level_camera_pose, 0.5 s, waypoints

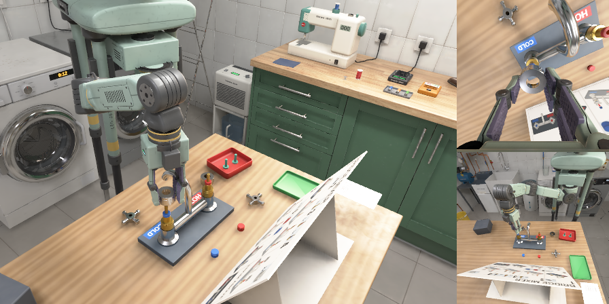R -104 515 582, -1 100 -1, 89 1 45, 38. Base. Camera 681, 3 56 83, 100 -6 0
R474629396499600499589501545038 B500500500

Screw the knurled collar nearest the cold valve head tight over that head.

R474637396500600499590501545034
